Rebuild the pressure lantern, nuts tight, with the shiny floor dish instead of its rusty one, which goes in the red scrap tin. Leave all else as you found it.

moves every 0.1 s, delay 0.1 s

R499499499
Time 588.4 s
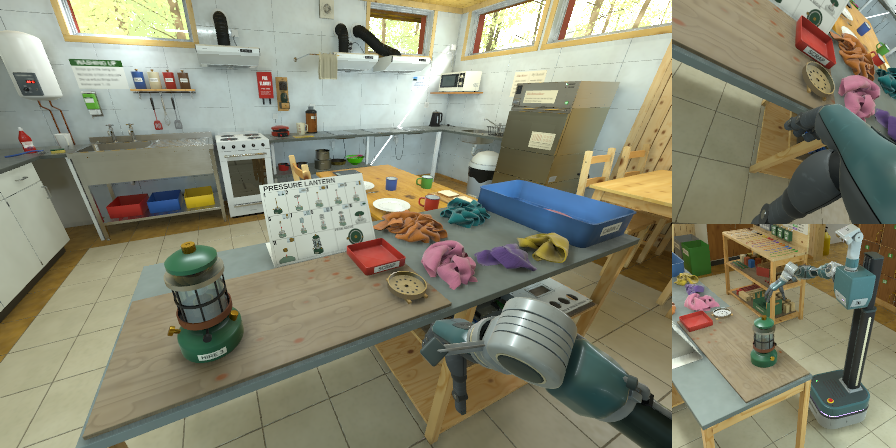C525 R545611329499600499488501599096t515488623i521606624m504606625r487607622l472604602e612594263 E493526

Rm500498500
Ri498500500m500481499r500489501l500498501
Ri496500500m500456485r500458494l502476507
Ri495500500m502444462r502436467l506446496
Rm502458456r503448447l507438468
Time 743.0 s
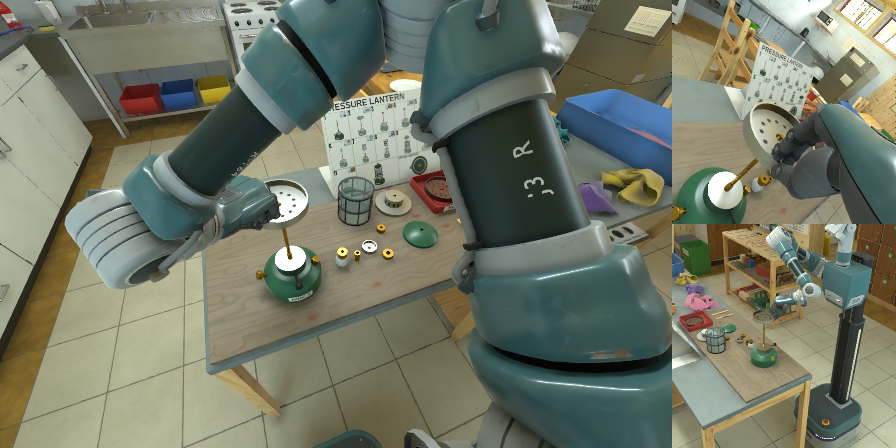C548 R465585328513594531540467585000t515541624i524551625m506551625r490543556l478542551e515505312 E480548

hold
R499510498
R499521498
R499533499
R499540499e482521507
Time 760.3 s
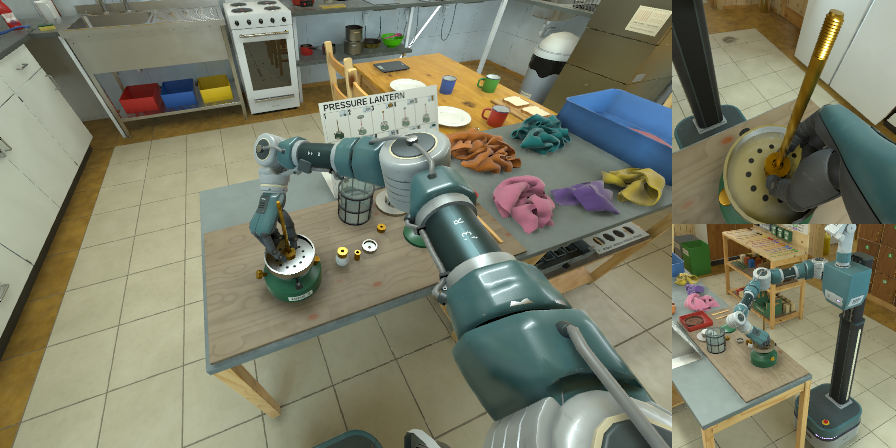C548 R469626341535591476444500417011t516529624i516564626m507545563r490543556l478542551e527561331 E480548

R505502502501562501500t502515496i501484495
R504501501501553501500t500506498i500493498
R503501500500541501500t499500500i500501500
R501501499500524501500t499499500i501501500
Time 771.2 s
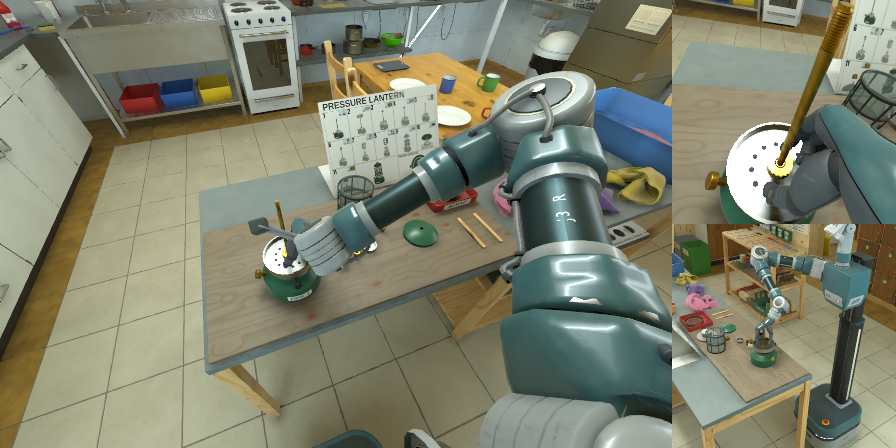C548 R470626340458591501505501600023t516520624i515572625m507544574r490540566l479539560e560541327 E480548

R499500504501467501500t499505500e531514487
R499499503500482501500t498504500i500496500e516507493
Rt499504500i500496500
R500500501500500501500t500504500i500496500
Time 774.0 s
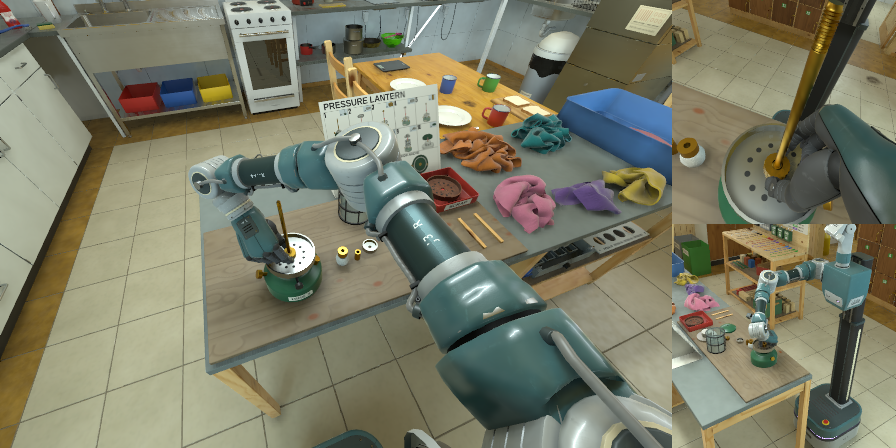C548 R470626340541590511526500403013t516527624i517564625m507545563r490542556l478542551e509556327 E480548

R502501505500561501500
R502501505500562501500
R503501504500562501500
R504501504500561501500
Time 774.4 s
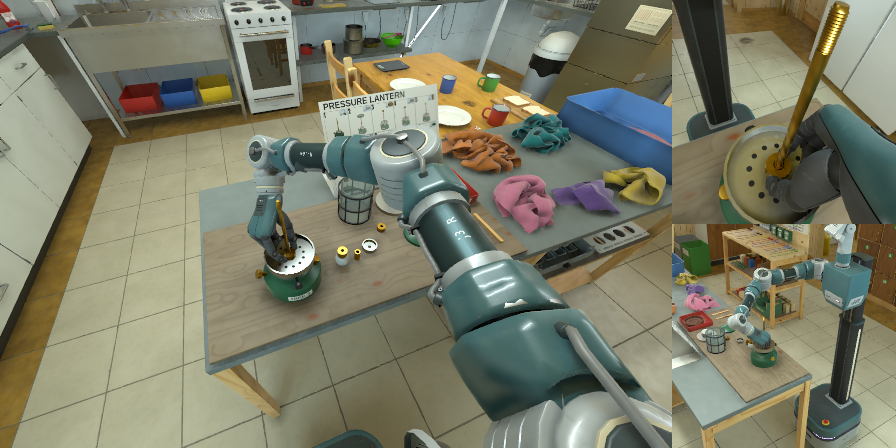C548 R470626341538590480452501412012t516528624i515565625m507545563r490543556l478542551e524559330 E480548

R505501503501561501500
R504501501501557501500t501511497i502490497
R504501500501547502500t500502500i500498500
R502501499501532501500t500499500i500501500
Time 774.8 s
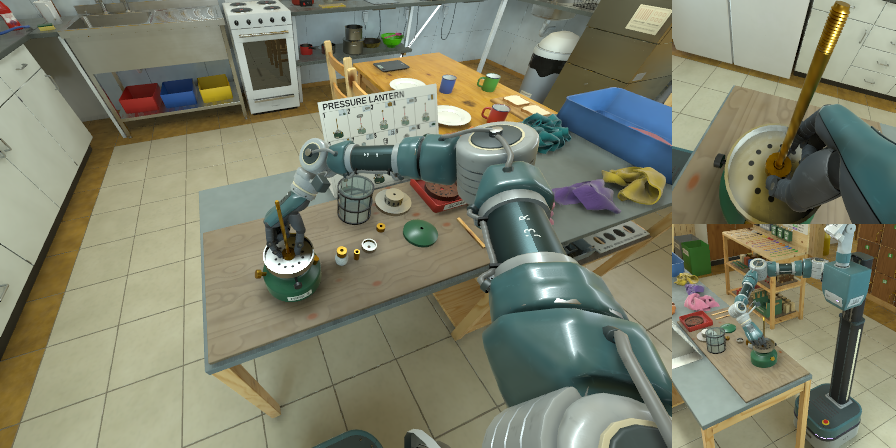C548 R469626341507590458401501486012t516528624i515566625m507545563r490543556l478542551e553557330 E480548

R501501499501516501500t500498500i500501500
Rt500497500i500501500
R500501498t500497500i500502500
Rt499494500i500504500m500499503r500499502l500499502
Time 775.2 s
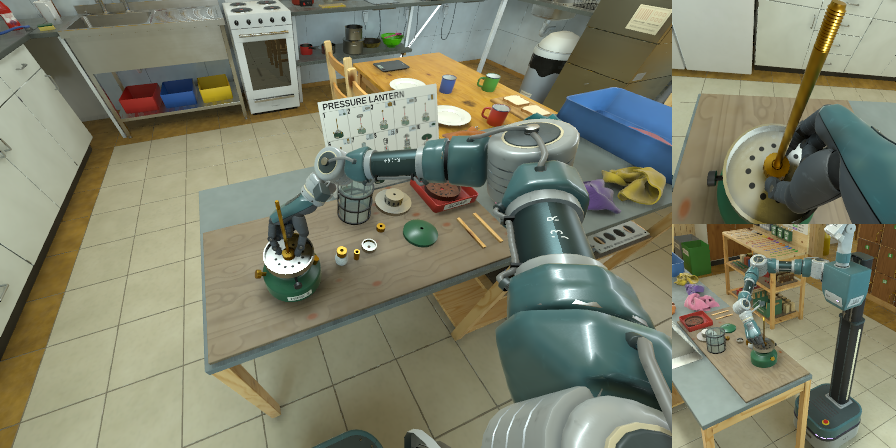C548 R470626342497590457400500507016t516526624i515568625m507545563r490543556l478542551e563555327 E480548

R500501497501497500500t499494500m500498507r500497504l501498503
R499501497501487500500t499494500m500498508r500498507l501498505
R498501498501475500500i500501500m500499507l500499503
R496501498501458499500i500501500m499501505r500500504l500500502
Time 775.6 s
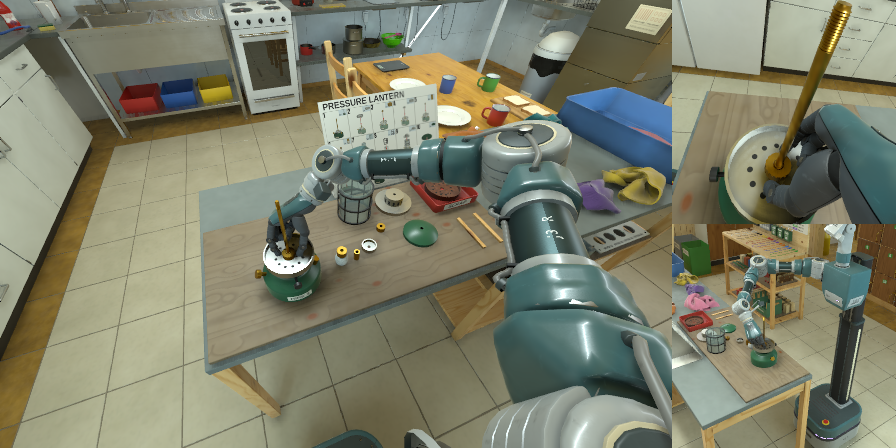C548 R470626341502591458400500496021t516521624i515571625m507543570r490540561l479540555e561555328 E480548

R496501497500445499500t498498500l500500502
R495501495500439499500r500500502
R496501493500437500500t499504500i500497500m500500501r500500502l501499503
R497501492500437500500t499510499i501492499m500500498r500500499l501500500
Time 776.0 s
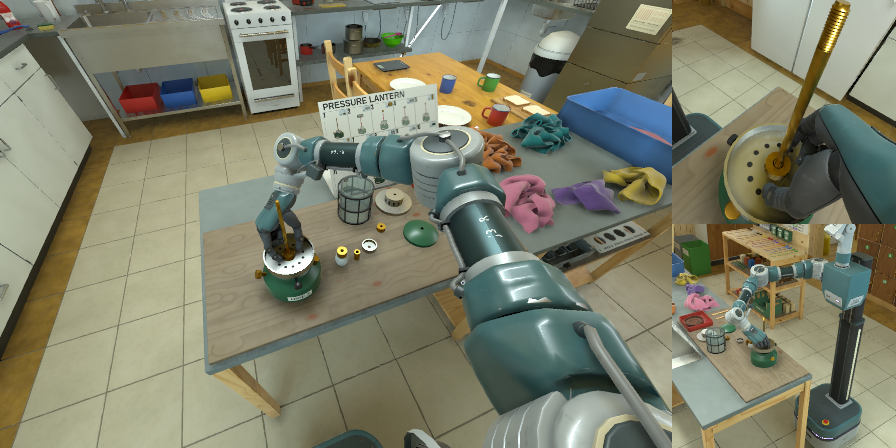C548 R469626341530591470429500430024t516519624i515572625m506544573r490541565l478539557e538560331 E480548

R498501491500437499500t500514498i502488498m500500497r500500497l501501498
R499500492501437499500i501491498l501500497
R500500492501437499500t498504500i500498500m500500497r500500497l501500498
R501499492500437499500t497498501i499504501m500500497r500500497l500500498
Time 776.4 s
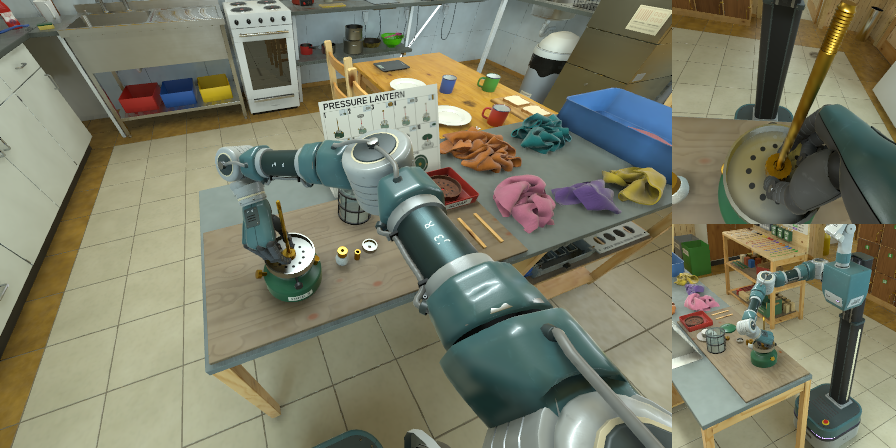C548 R470626340541591504508500400013t518526624i516565624m506544571r490541562l479540556e514560328 E480548

R502499492500437499500m500500498r500501499l500501499
R502500494500437499500m500500501r500500501l500500501e495478498
R503500495500437499500m500500503r500500503l500500503e500473499
R504500497500438499500t498499499i499503500e509473501
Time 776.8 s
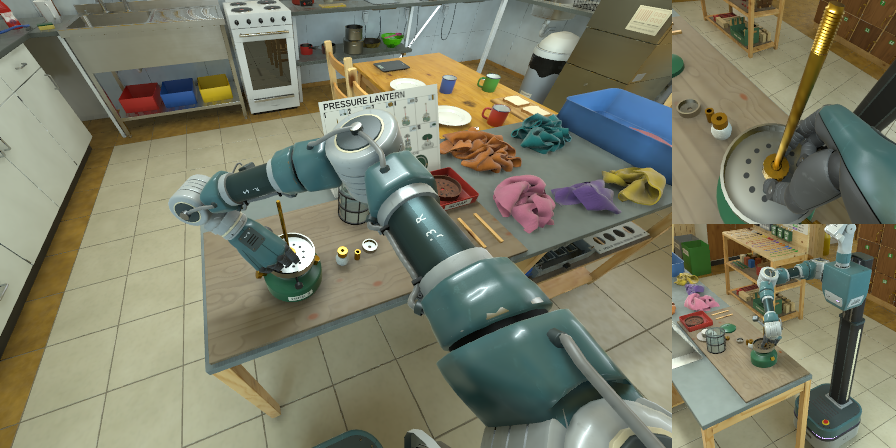C548 R470626339527591532575501434017t517524625i516568625m506544568r490541561l479540555e509552327 E480548

R505500498500439499500m500500502
R505500500501439499500r500500501
R504500501501439499500m500500501
R504500502500439499500l500499501
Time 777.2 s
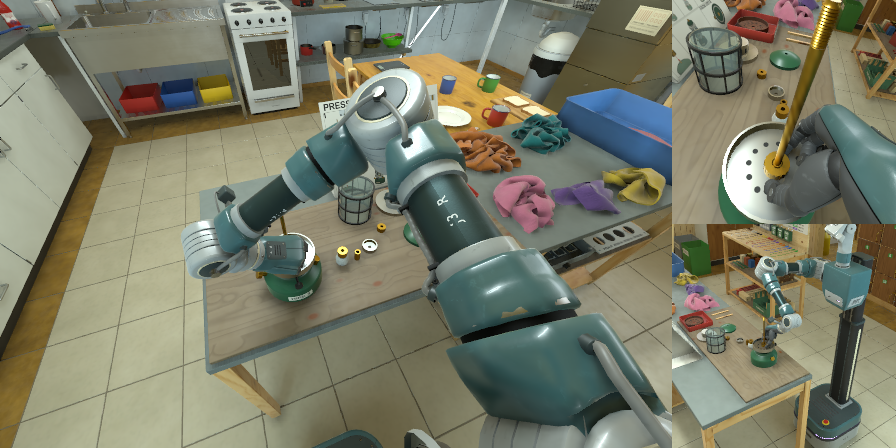C548 R471626340488590541596500527019t516523624i515570625m506543571r490541564l479540557e515541328 E480548

R504500503500439499500m500500501e556484503
R503500503500439500500e577501503
R502500503500440500500e594523498
R501500504500443500500e596529490
